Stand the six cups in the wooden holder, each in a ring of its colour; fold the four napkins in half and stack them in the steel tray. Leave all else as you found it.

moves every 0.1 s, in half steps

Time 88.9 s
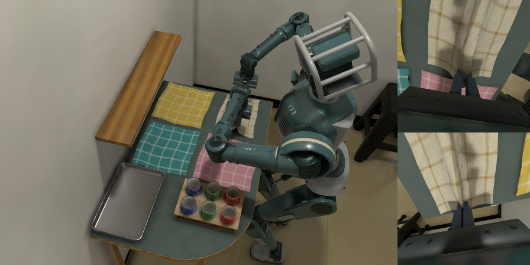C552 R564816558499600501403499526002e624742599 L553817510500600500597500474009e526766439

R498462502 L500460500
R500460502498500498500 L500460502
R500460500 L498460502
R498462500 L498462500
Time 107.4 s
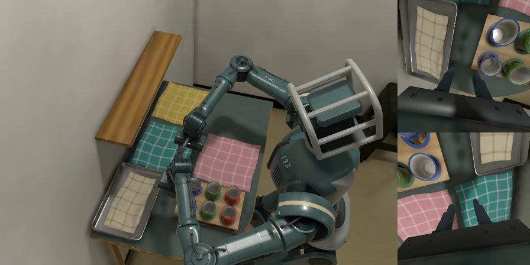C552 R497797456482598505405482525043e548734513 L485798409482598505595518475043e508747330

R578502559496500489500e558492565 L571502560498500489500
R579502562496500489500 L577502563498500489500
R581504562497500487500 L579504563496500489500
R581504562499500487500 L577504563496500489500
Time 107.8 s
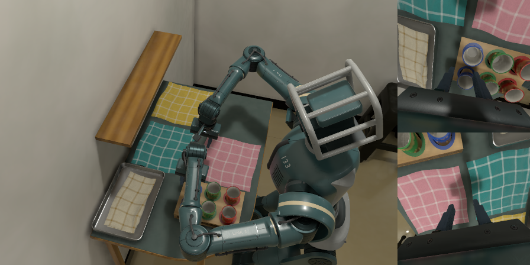C552 R514798470490600502404490525043e562734527 L502799422490600502596510475043e504747344

R581504560498500489500 L573502560498500489500
R576504557498500489500 L572502556498500489500
R571504552498500489503 L567504551498500491503e499500561
R564504544498500491500 L560504545500500492500
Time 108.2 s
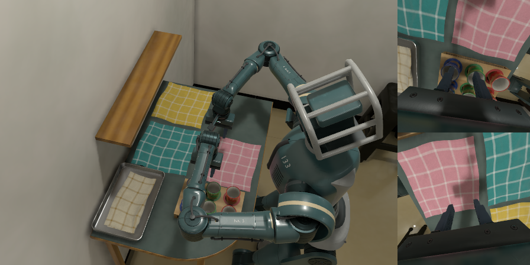C552 R530799482497600501403497525046e579736538 L517800434497600500597503475046e503748359

R554504536499500494500 L551504537499500494500
R543504527499500496500 L543504529499500496500
R535506520 L532508521
R528512514 L526514514
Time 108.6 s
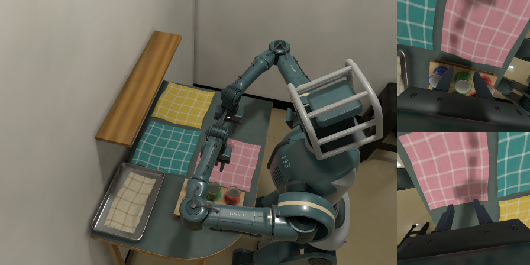C552 R539800488499600500403499525046e591737542 L525801440500600500597500475046e504749368

R523522509 L523522509
R521530506 L521530508
R521536508e514506501 L521536508
R521542508 L521542506
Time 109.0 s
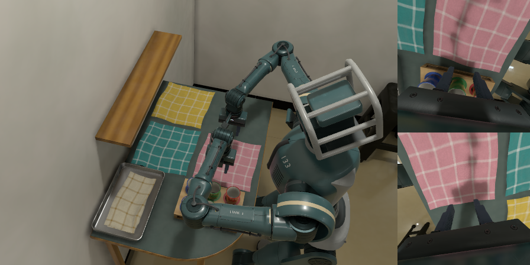C552 R544807490500600500403500525046e595739543 L530808442500600500597500475046e505753371

R517544506 L517544506
R517546506 L515546505
R515542505 L513542505
R512538502 L511538504
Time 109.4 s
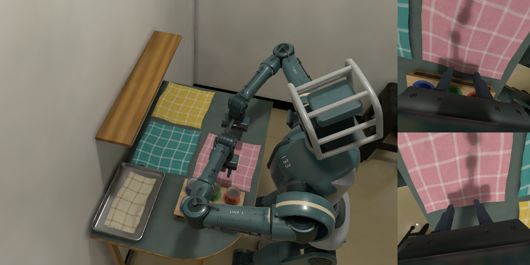C552 R547817491500600500403500525046e598743544 L534817443500600500597500475046e506758373

R508530502 L509530504
R505520503 L506522501
R504510503 L504512501
R502504500
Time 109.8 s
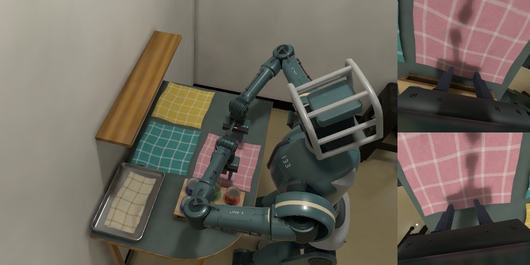C552 R548821492500600500403500525046e598744544 L535822444500600500597500475046e507761374

hold
hold
R498504500 L498504500
R498510500 L498510500
R498516502 L498516500
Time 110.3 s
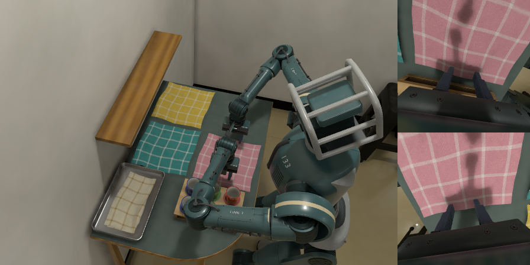C552 R548822492500600500403500525046e598745544 L535823444500600500597500475046e507762374

R498520502 L498520502
R498520502 L498520502
R498518502 L498518500
R500514500 L498514500
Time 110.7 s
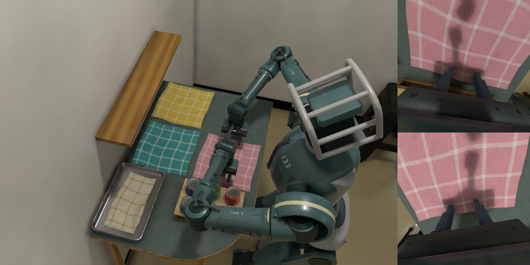C552 R548826492500600500403500525046e597746543 L534827444500600500597500475046e508764373

R500512500 L500512500
R500510500 L502512500
R500510500 L500510500
R500508500 L500506500
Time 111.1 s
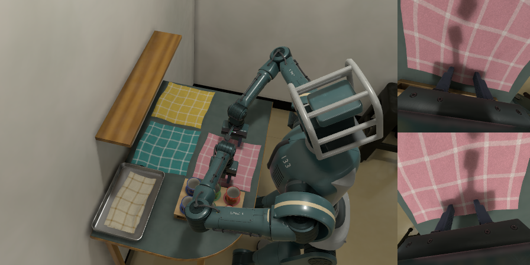C552 R548828492499600500403499525046e596747543 L534829444500600500597500475046e508765373

L500506500
hold
R500508500500500500490 L498506500500500500490
R500508500500500500490 L498506500500500500490
R500508500498500500490
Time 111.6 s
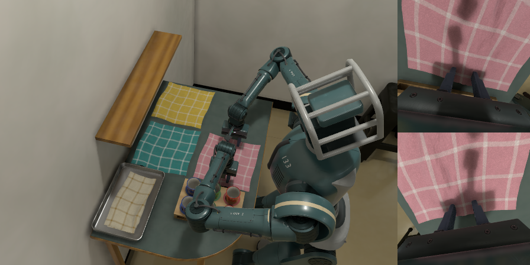C552 R548828492500600500403499525036e596747543 L535829444500600500597500475037e508765373

hold
R500508500500500500492 L498506502500500502492
hold
hold
hold
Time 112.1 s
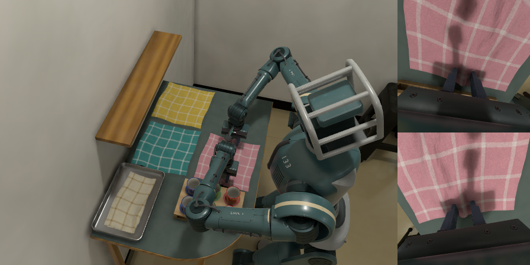C552 R548828492499600500403499525029e596747543 L535829444500600500597500475030e509765374

R500508502498500500490 L496506501500500500490
R500508502498500500490 L496506501500500500490
hold
L498506500
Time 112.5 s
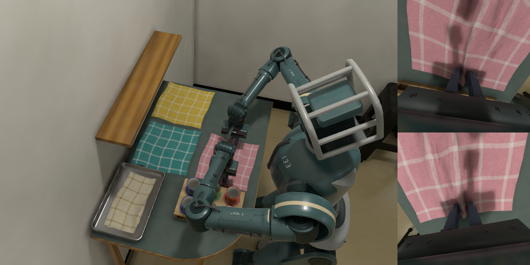C552 R548828492499600500403500525020e596747543 L534829444500600500597500474020e509765374

R500508500500500498492 L498506500502500500492
hold
hold
hold
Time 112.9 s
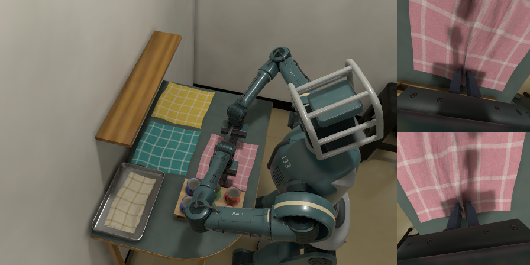C552 R547828492500600500403500525013e595747543 L534829444500600501597500474013e508765373

R504508501500502500493 L498506500500498502493
R504508501500502500493 L498506500500498502493
L500506498498500500500
L498506500498500500495
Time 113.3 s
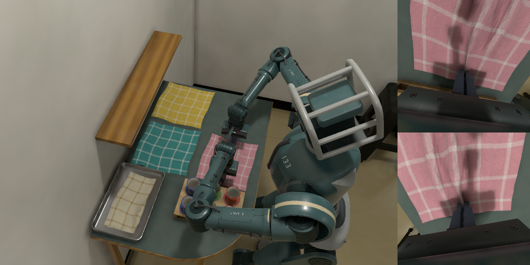C552 R548828492499600500403499525005e596747543 L534829444500600500597500475002e509765374

L498506500500500500500
hold
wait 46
R500504502 L498502500
R500498502 L498498500
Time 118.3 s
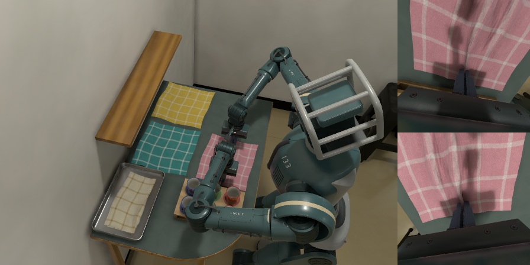C552 R548828492500600500403500526004e596747543 L534829444500600500597500475002e508765373

R498490502 L496488499
R498480502500500500495 L498478500
R500472500 L500472500
R500468500 L500468500
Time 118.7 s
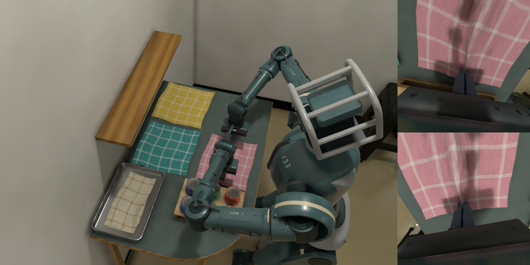C552 R548824492500600500403500526002e597746544 L534825444500600500597500475002e508763373

R498464502 L498462500e494476501
R498460500 L498460500e493470503
R500458500 L500458500e495476503
R498456502e506480501 L500456500e498490500
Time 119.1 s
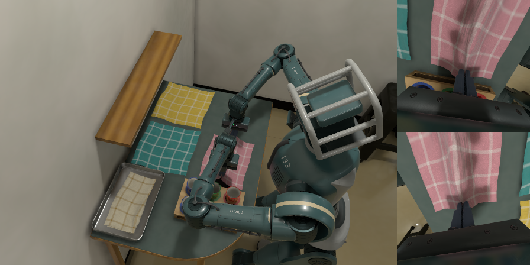C552 R547816492500600500403500526002e599743544 L534816444500600500597500475002e507758373

R498456502 L498456502e496476501
R498458500 L498458502e495470503
R498458500 L498458502
R496460501 L498458500
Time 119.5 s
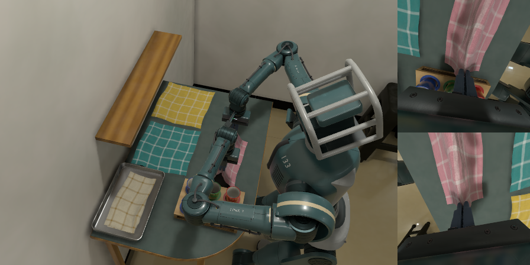C552 R547806492500600500403500526002e600740544 L533807444500600500597500475002e506753374

R496464501 L498462500
R496466501 L498466502
R498472502 L498472502
R496476501 L496476501
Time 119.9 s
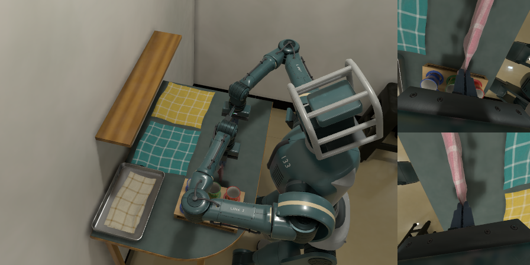C552 R546798492500600500403500525002e601738544 L533799444500600500597500475002e505749374

R491480502 L491482502
R485484503500500502500 L485484503500500502500
R474486505501500504500 L476486505501500504500
R466486507503498507500 L468484508503500507500
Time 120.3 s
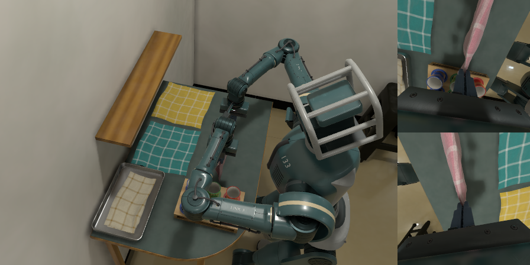C552 R543794493498600500403498526002e599737544 L530795445498600500597502475002e505747374

R455486509503498507500 L460486508503500507500
R449486512502500509500e477488495 L453486509502500509500
R442486512502500511500e473486492 L447486509502500511500
R440486512503500513500 L443486510503500513500
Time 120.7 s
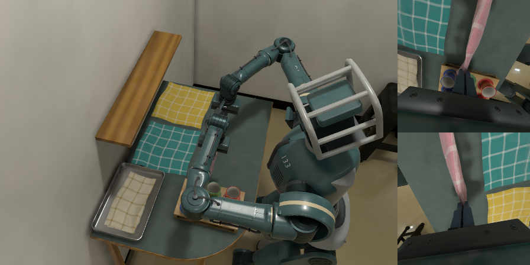C552 R532791495492600502403492525002e594734543 L519792447492600502596508475002e505744373

R438488512503500513500 L440488512503500513500
R434490511503500513500 L440488512503500513500
R434490511503500513500 L441490510503500513500
R438490512505500513500 L441492508503500513500
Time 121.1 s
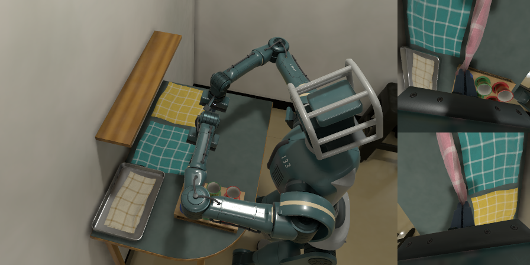C552 R518788497483598504405482525002e587733541 L506789449483598504595518475002e505741372

R443492509505500515500 L445492509503500513500
R445494507503500515500e479494492 L449494508503500513500
R452496504503500513500e481492492 L456496505505500513500
R459496502503500513500 L461496500503500513500
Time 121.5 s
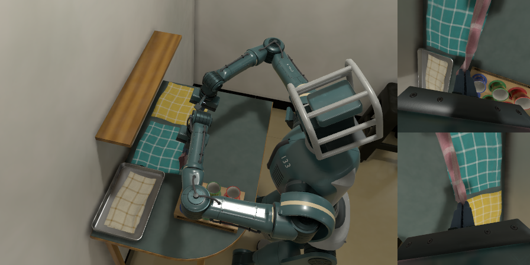C552 R507787499474596507407473524002e582732539 L496788451475596507593526476002e505740372

R465498493503500513500 L467496493503500513500e498486489
R468500485502500511500 L470498486503500513500e496490479
R469500473504500511500 L469500473504500511500
R467500460503500513500 L469502463504500511500
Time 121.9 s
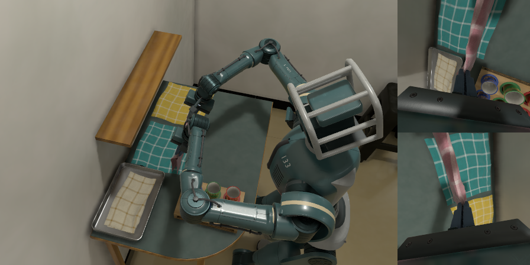C552 R498787495465593509410464523002e577732537 L488787448465593509590537477002e504739367

R468502450503500513500 L468504450503500513500
R467502442503500513500 L465502442503500513500
R464502435503500513500 L465502433502500511500
R463502431503500513500 L464502429502500511500
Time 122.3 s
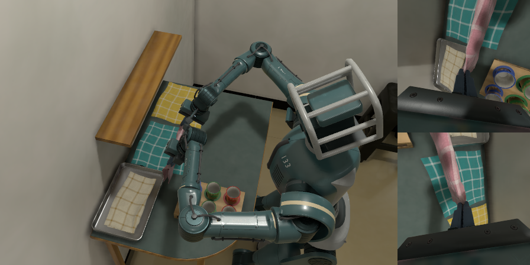C552 R491787483456589512414455522002e567732531 L481788435456589512586545478002e503740353

R462502427503500513500e442496455 L464504429503500513500
R462502427503500513500e445494452 L462504427503500513500e510500422
R462502429503500513500e447498450 L462502427503500513500e516498424
R463504431503500513500e449504449 L462502429503500513500
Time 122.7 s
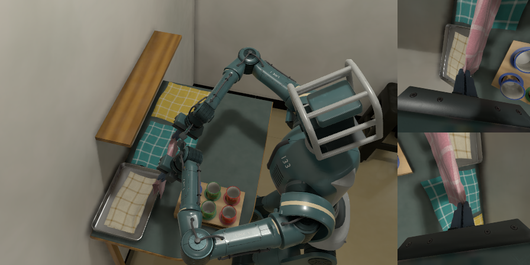C552 R483788467448584514419446521002e555732520 L472789419448584514581554479002e506740336

R464504435503500513500e454504447 L463504435501500513500
R463504441503500513500 L464504439501500513500
R464504449503498513500 L464504448503498513500
R464504458503498513500 L464504458503498513500
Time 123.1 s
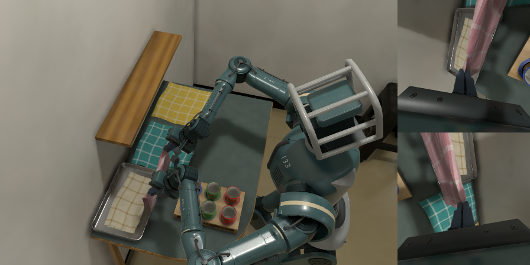C552 R475789454440579516424438520002e546733509 L464790406440579516576562480002e511742323

R462504466503500513500 L462504466503500513500
R459506471503500513500 L459506471503500513500
R454506474503500513500 L455506472503500513500
R452506476503500513500 L450506475503500513500
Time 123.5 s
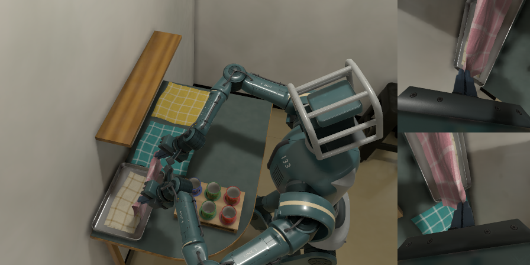C552 R466790447433572518430431518002e541736500 L456791399433572517570569482002e514745317

R449508479503500513500 L450508477503500513500
R449508481503498515500 L449508481503500513500
R450506485503498513500e485512464 L450508485503500513500
R451508490502500511500e489506467 L451506490503500513500
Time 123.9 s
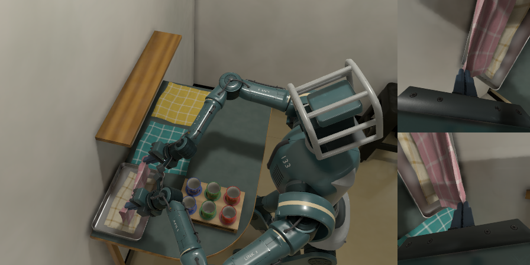C552 R455792442426565519437424516002e537739492 L444793394426565519563576484002e515747315

R454508496502500511500e491512474 L456508495502500511500
R459508502502500509500e492518478 L459508502502500509500
R464506507503500507500e495514485 L462506506503500507500
R466506507501500506500e495510485 L464506507503500505500
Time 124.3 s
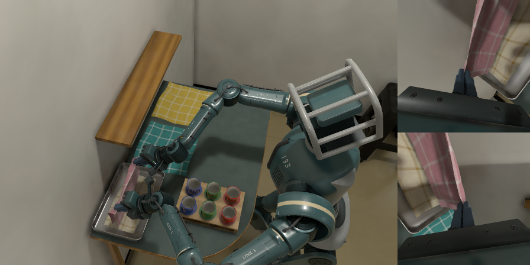C552 R446793442423560520442420515002e536742487 L435794394422560520558580485002e514749318

R463506509501500506500 L463506509501500504500
R463508511501500506500 L463508511501500506500
R465508511501500504500 L465506511
R467508510501500504500 L467506510501500504500e489502524
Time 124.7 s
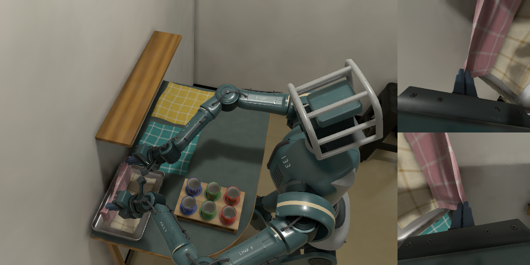C552 R438795444420557521445418515002e535745483 L427796396420557521555582486002e511751323

R470504508501500504500 L470506508501500504500e492498519
R474504507 L474504505
R483504505502500502500 L483502505
R489502502 L489502504500500502500
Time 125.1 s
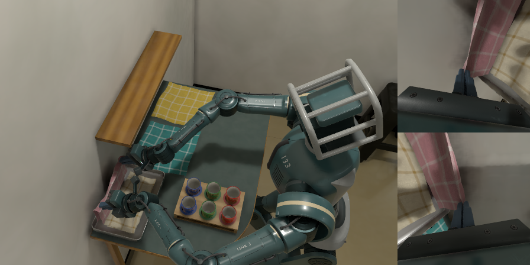C552 R432796446419555521447416514002e534747479 L421797398419555521553583486002e510751327

R493500503
L498500500
hold
hold
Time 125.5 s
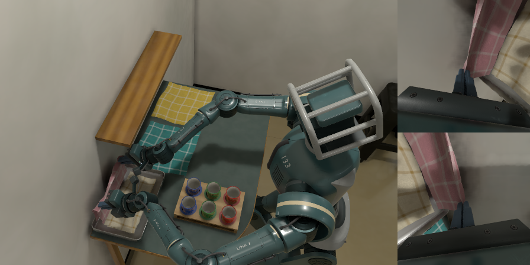C552 R431796446419554521447416514002e534748478 L421797398419554521553584486002e509751327

hold
hold
hold
hold
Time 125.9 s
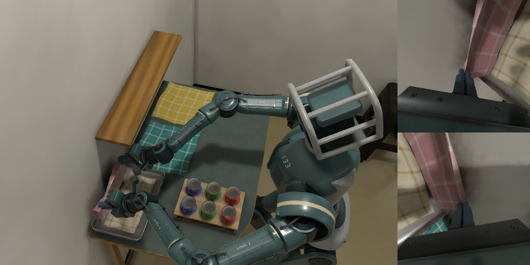C552 R431796446419554521447416514002e534748478 L421797398419555521553584486002e509751327

R504502499 L502502498
R507504497 L504504499500500498500
R511504498498500498500 L509506498
R513506497499500496500 L513506497500500498500
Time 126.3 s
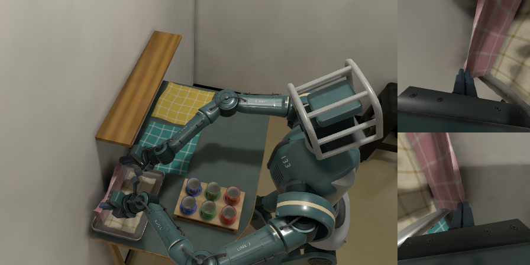C552 R433797446419555521446417514002e534748479 L422798398419555521554583486002e510752327

R515508497499500496500 L513508497499500496500
R517510495499500496500 L513510497499500496500
R517512495499500496500 L515512497499500496500
R515514495499500494500 L515514495497500493500
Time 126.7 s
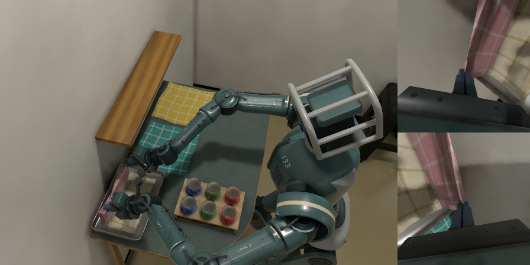C552 R437799445421558521444419515002e534748481 L425800397421558521556581485002e510752325

R517516495498500491500 L517516495498500491500
R517518495498500491500 L517518495498500491500
R519520496498500489500 L520520494498500489500
R519520496496500489500 L520520494496500489500
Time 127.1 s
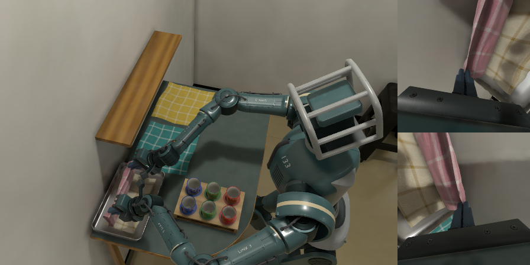C552 R441803444426564520438423516002e535748482 L429804396426564520562577484002e511752324

R520522494496500489500 L519520496496500489500
R520522494496500489500 L519522496496500489500
R520520494496500489500e498500500 L518522493498500489500
R517520495498500489500e498498498 L518520493498500489500
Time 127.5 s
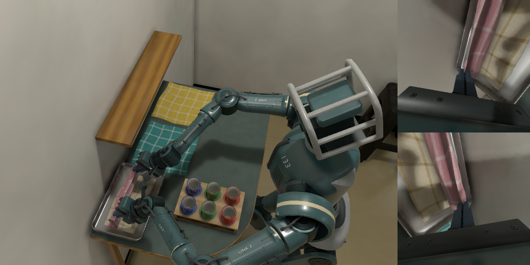C552 R445808442431571518432429518002e535749483 L433809395431570518568571482002e511752323

R517518495498500489500 L519520496496500489500
R520520494498500489500 L519520496496500489500
R522520494496500489500 L522520494498500489500
R522522494496500489500 L522522492498500489500
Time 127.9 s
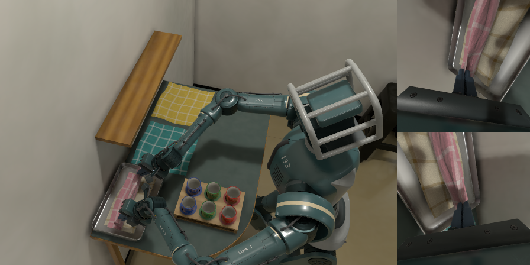C552 R449812441437576516426435519002e535750483 L438813393437576517574565481002e512752323

R524522495497500487500 L522522494496500489500
R524522495497500487500 L522522494497500487500
R522520494496500489500 L524520495497500487500
R522520494498500489500 L522520494496500489500
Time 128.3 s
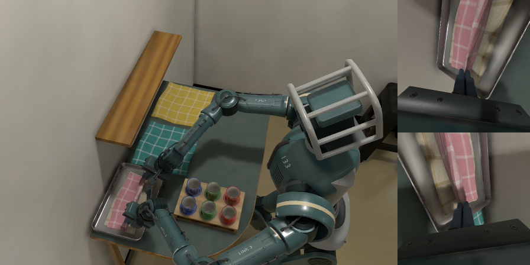C552 R454817440444582514421443521002e535752484 L443818392445582515579557479002e512753322

R519518496498500489500 L519518496498500489500
R517518495498500491500 L517518495498500491500
R515516495498500491500 L515514495497500493500e497494504
R513512497497500493500 L513512497497500493500e497492504
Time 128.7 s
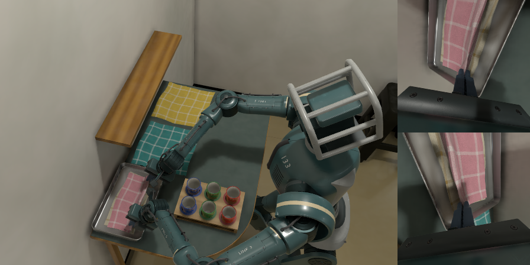C552 R458821439450586513417448521002e536753484 L447821391450585513583552478002e512753322

R509508498499500496500 L509508498499500494500e500498500
R506506499 L506506499
R502502498500500498500
hold
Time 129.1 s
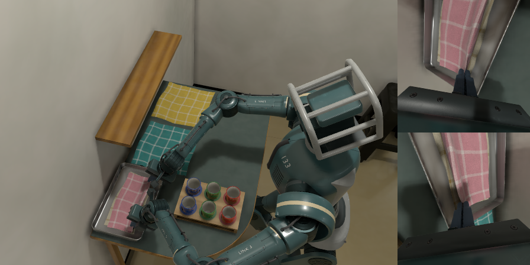C552 R459822439452587513416450522002e536754484 L448822391452587513584550478002e512752322

hold
R500500500500500500526 L500500500500500500526
hold
hold
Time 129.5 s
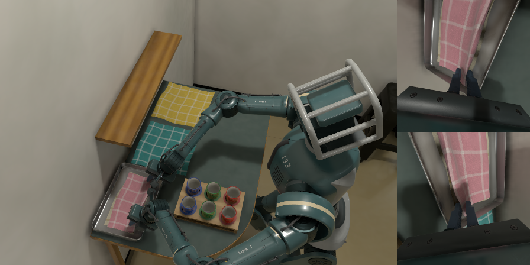C552 R459822439452587513416450522016e536754484 L448822391452587513584550478019e512752322

hold
hold
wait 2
R502496500 L502496498
R506490499 L505492497
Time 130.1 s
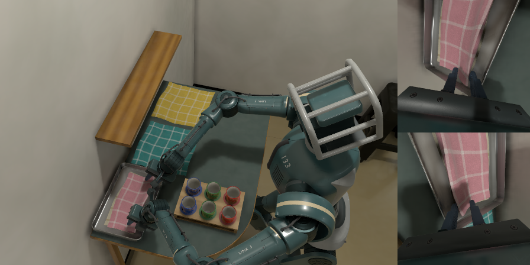C552 R459821439452587513416450522028e536754484 L448822391452587513584550478028e512752322

R511484498 L509484498
R513480497 L513478497
R515474495 L515474497
R515472495 L515472495
